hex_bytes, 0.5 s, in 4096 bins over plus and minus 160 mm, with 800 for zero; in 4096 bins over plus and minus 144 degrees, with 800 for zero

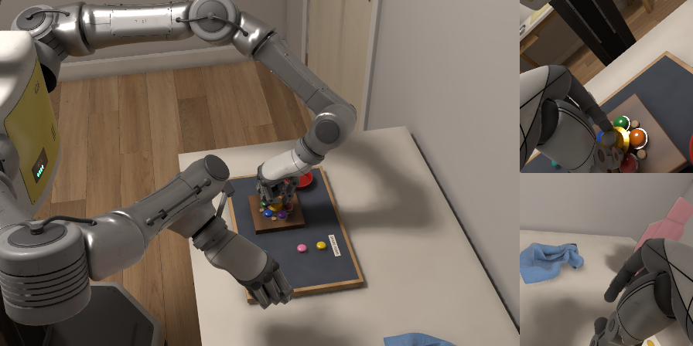R 9 926 695, 35 94 -6, 67 -29 -68, 10, tips 17 32 122, 18 70 124, 7 46 80, -11 43 71. L 20 1018 1025, -1 100 -1, 99 1 11, 10, tips 16 -33 134, 17 -70 136, 7 -49 68, -11 -46 60. Base. Camera 1082, -1 68 74, 100 2 0

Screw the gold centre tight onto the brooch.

800800800800800800E628008008008008008008008008008008008008117FF80B8007FFB7BFFF80680E809800800800800800800800800800800800800
